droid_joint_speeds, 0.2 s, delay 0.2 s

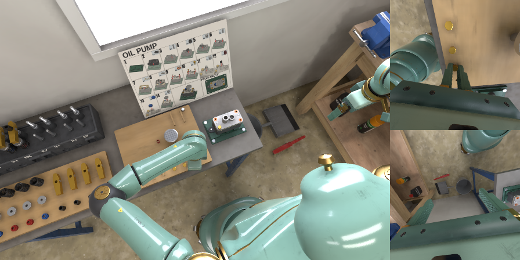R joints 59 93 -39 135 141 -120 84, 310 -381 236, 0 0 -100, 0 100 0, 110. L joints 80 38 -97 116 99 -96 -1, 389 135 36, -1 0 -100, 93 -36 -1, 12. Torso joints 327. Base. Camera 189 211 953, 33 -13 -94, -38 -93 0

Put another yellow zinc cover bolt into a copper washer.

[0.00, 0.00, 0.00, 0.00, 0.00, 0.00, 0.00, 0.00, 0.29, 0.03, 0.04, 0.15, 0.35, -0.15, 0.17, 0.93, 0.000, 0.000, 0.000, 0.00]
